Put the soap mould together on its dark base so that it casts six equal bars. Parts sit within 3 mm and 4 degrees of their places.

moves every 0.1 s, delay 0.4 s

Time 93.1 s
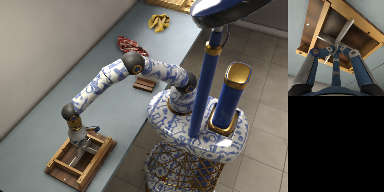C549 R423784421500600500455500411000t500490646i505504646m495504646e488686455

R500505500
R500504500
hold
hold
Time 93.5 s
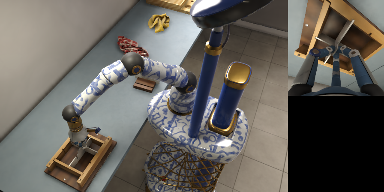C549 R423787422500600500455500411000t500490646i505504646m495504646e487686455

R500503500t500515492i482489487m518489487
Rt500500501i499500500m501500500
Rt500499500i501500500m499500500
Rt500498500i501500500m499500500
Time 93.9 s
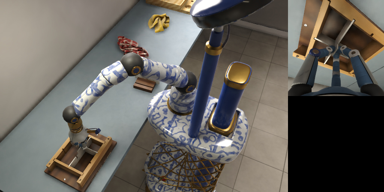C549 R423788422499600500455500411000t500490646i505504646m495504646e487687455

R500502500t500498499i502500499m498500499
R500500500t500497500i503501500m497501500
R500493500t500490500i511505500m488505500
R501483501500501500500t500483500i518509500m481509500
R505475507500504500500t500482500i520510500m480511500
R510472516500508500500t500490500i512507500m488507500
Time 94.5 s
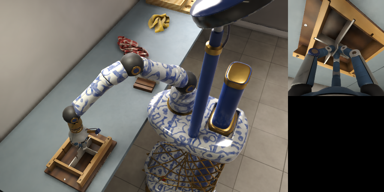C549 R423788422499600500455500411002t500488646i506505646m494505647e487687455

R519482531500514500500t500498501i505503501
R527493543500521500500
R530498548500526499500t500501500
R530499549500529499500m501500501
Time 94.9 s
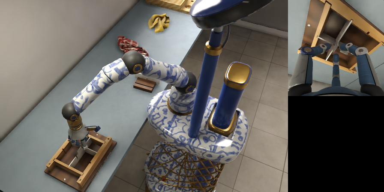C549 R424783422500600500454500411028t500475646i518511646m482511646e489683456

R530500548500531499500
R529500546501532499500
R528500544501533499500m500499500
R527500543501534499500
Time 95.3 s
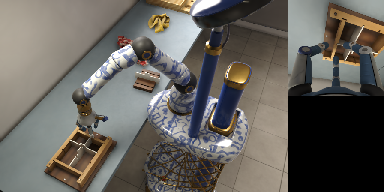C549 R434777439499600500430499429045t500470647i526515647m473516646e500672464

R526499542500534500500
R526499541501534500500
R526500541501534499500
R525500540500534499500
